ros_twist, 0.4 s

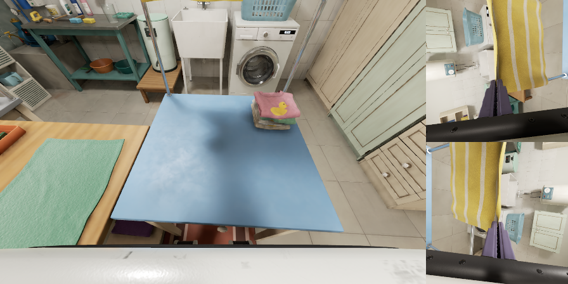R 657 -70 1333, 88 5 -47, 47 -7 88, 3. L 666 155 1333, 87 -13 -47, -47 -3 -88, 3. Base. Head 0 52. Camera 145 0 1228, 61 0 -79, 0 -100 0

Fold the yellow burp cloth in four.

right_twist: {linear: {x: -0.061, y: -0.015, z: -0.007}, angular: {x: 0.00, y: 0.02, z: 0.00}}
right_gripper: {position: 0.000}
left_twist: {linear: {x: -0.062, y: -0.014, z: -0.005}, angular: {x: 0.00, y: 0.02, z: 0.00}}
left_gripper: {position: 0.000}
cmd_vel: {linear: {x: 0.000, y: 0.000}, angular: {z: 0.000}}
head: {pan: 0.00, tilt: 0.00}
